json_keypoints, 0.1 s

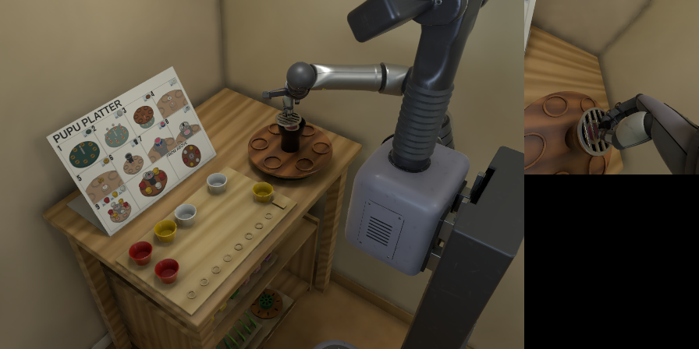R 492 -310 184, 0 0 -100, 64 -77 0, 8, tips 12 28 104, 20 49 106, 5 47 105, -8 36 47. Base. Camera -109 624 975, 44 -59 -68, -80 -60 0
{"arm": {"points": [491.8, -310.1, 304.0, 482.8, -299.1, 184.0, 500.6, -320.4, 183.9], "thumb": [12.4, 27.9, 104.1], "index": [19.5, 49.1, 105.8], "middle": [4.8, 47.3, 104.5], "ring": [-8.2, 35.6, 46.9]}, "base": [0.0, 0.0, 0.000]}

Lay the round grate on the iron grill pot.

{"arm": {"points": [490.8, -326.1, 290.1, 484.7, -317.6, 170.2, 496.7, -333.6, 170.1], "thumb": [15.0, 40.9, 100.0], "index": [17.5, 37.8, 101.6], "middle": [4.7, 43.3, 102.4], "ring": [-8.1, 34.9, 47.6]}, "base": [-0.1, 0.0, 0.000]}
